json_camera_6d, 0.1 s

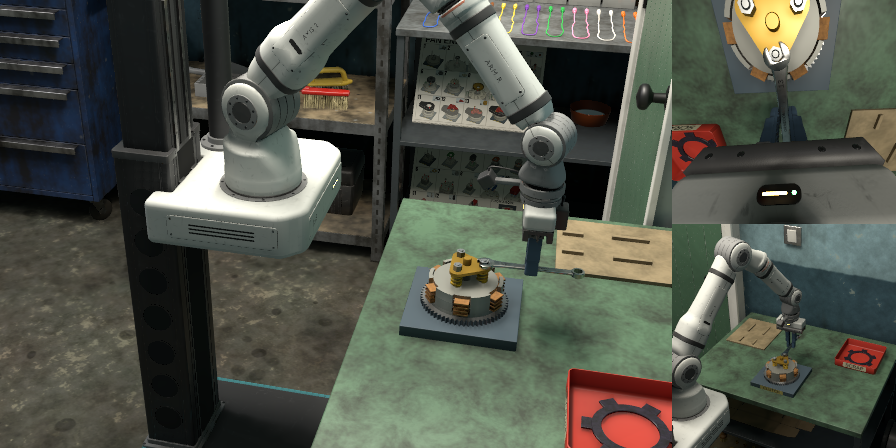R 320 67 1489, -1 87 49, 19 -48 86, 13. Base. Camera 890, 1 -87 -49
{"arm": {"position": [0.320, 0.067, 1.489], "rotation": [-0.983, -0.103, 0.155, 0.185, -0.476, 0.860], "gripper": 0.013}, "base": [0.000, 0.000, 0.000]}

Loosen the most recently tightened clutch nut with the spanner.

{"arm": {"position": [0.321, 0.057, 1.505], "rotation": [-0.999, 0.021, -0.049, -0.053, -0.493, 0.868], "gripper": 0.000}, "base": [0.000, 0.000, 0.000]}
